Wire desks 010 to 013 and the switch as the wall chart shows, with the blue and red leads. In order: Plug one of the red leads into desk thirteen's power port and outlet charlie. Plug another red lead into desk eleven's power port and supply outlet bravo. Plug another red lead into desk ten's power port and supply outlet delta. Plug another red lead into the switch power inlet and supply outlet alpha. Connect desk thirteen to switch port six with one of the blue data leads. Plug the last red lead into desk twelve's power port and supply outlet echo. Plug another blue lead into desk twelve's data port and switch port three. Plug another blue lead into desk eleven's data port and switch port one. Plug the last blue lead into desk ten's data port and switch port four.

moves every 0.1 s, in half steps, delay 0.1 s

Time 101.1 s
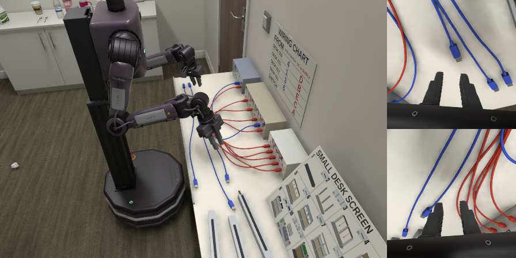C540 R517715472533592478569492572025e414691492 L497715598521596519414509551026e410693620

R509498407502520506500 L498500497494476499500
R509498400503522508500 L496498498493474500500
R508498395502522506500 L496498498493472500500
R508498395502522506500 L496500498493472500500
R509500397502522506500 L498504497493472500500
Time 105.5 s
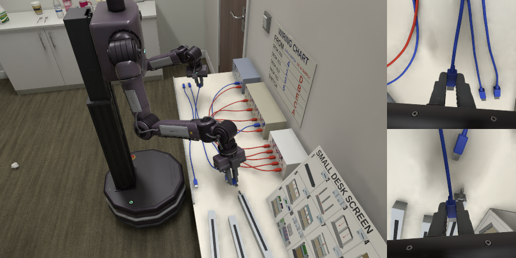C540 R527716429515596475588498548013e441689483 L501716599513597522403508522014e417693619

R524496598498468497500 L536498533505532506500e529498492
R524498598499468496500 L536500533505532506500e529498492
R524498598500470497500 L537498535504532505500e530496493
R524498598500470500500 L537498535502532503500
R524498598500468500500 L536498533501532502500
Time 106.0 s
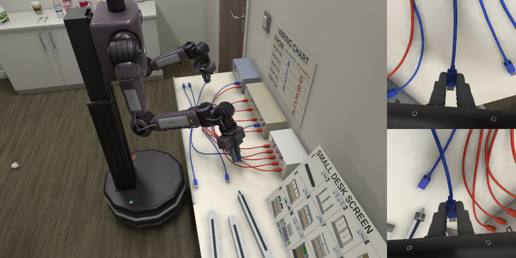C540 R535715460525595480568497574013e437691491 L513715609515597521416501554014e426692615

R523498597502468499500 L536498533499532498500
R524498598502468499500 L536498536499532496500
R524498598500470500500 L535498534501532494500
R523498597500470500500 L536498533503530493500
R523498597500468500500 L536498533503530493500
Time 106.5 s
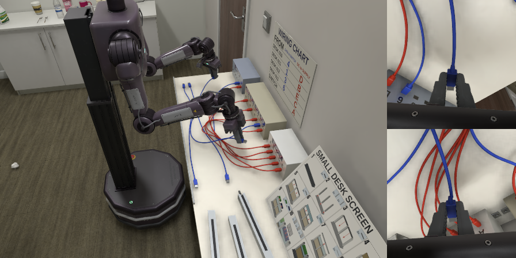C540 R542715487530595488543498590013e440692496 L524715618523596516437502577014e431691616

R524498598500468500500 L537498535501532494500
R525498596500470503500 L535498534502532499500
R523500597500470503500 L536498533503532500500
R523504597501468504500 L538504532502532503500
R523508597500468507500 L536510533502530506500
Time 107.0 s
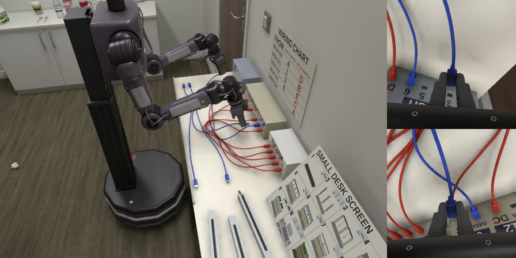C540 R549715514530595497514499599013e448690502 L535716628528595509463502593014e440689617

R524518594500470507500 L533518533502530506500
R521530584499474506500 L530524530501528504500
R513534562499480506500 L521528522500520503500
R506530535499488506500 L512526513501512502500
R502520516500494503500 L504518505500506500500
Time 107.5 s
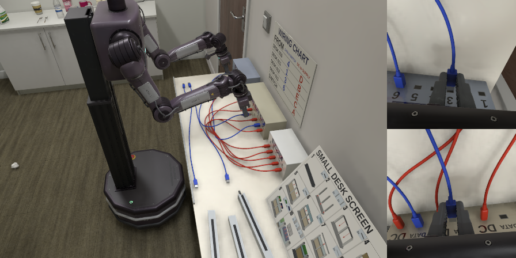C540 R555723536523597502489500599013e457687509 L543723636525597503487500599014e447685624

R497510502 L500508500
R498504497
L496500498
hold
hold
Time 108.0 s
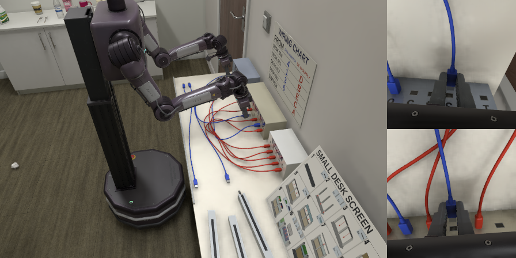C540 R555725537522597503488500599013e457687509 L543725636525597503488500599014e447685625

hold
hold
L499496498
R498498497 L500496497
hold
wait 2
